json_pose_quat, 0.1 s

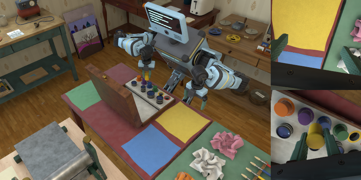R 427 -13 126, 0 0 -100, -60 80 0, 31. L 481 419 203, 1 0 -100, 5 100 0, 110. Base. Camera 1316 864 1126, -49 -56 -67, -72 69 -4
{"right": {"position": [0.427, -0.013, 0.126], "rotation": [0.000, 0.314, -0.950, -0.002], "gripper": 0.031}, "left": {"position": [0.481, 0.419, 0.203], "rotation": [0.003, 0.026, 1.000, -0.002], "gripper": 0.110}, "base": [0.000, 0.000, 0.000]}

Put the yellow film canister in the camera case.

{"right": {"position": [0.427, 0.036, 0.126], "rotation": [-0.002, 0.316, -0.949, -0.002], "gripper": 0.027}}
